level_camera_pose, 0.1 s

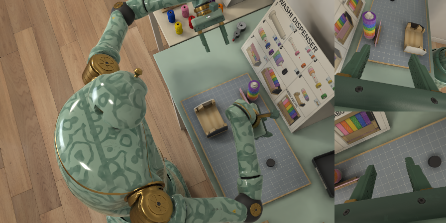R 168 1350 517, 47 88 11, 21 1 -98, 50. L 14 1271 818, 30 57 -77, -93 -1 -37, 66. Base. Camera 1469, -12 91 40, 99 13 0
R542838379547588511521501402050 L503818455530557423407499463066 B500500500

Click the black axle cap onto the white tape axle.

R544844366546588510521500402050
